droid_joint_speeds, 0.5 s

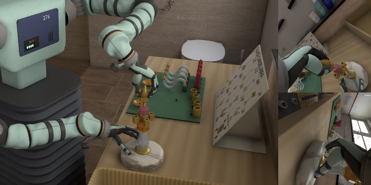R joints 40 29 -68 95 4 -28 -4, 467 34 38, 80 13 -59, -11 99 7, 79, tips 4 -6 104, 14 86 104, 3 85 105. L joints 94 30 -78 94 108 -131 166, 505 36 258, 0 0 -100, -78 -62 0, 18, tips 13 -23 104, 20 -53 105, 5 -55 105. Torso joints 289. Base. Camera 1036 -834 818, -47 74 -48, 84 55 2

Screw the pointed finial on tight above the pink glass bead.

[0.00, 0.00, 0.00, 0.00, 0.00, 0.00, 0.00, 0.03, 0.000, 0.000, 0.000, 0.000, 0.000, 0.000, 0.000, 0.000, 0.000, -0.03, -0.01, -0.01, -0.01, -0.05, 0.02, -0.01, 0.95, 0.000, 0.000, 0.000, 0.000, 0.000, 0.000, 0.000, 0.000, 0.000, 0.000, 0.000, 0.000, 0.000]
